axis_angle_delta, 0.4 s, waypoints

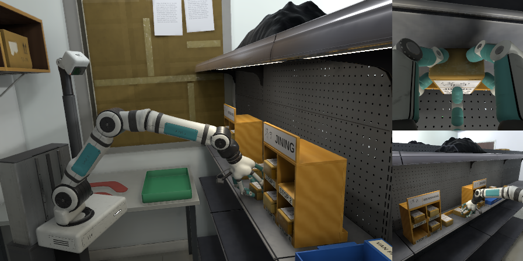R 771 192 37, 45 27 -85, 28 86 43, 61, tips 0 -33 144, 32 -11 144, 28 34 146, -23 31 145, -42 -16 146. Base. Camera 867 -784 479, -31 93 -21, 95 30 -6

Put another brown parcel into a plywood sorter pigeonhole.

position: -2.2 -0.4 2.1; rotation: -0.33 0.94 -0.08 0.5; gripper: 4.3; thumb: 0.0 0.2 -0.1; index: -0.6 0.3 -0.3; middle: -1.2 -1.2 -0.5; ring: 0.8 -0.9 -0.2; little: 1.5 0.7 -0.5
base: 0.1 0.0 0.0
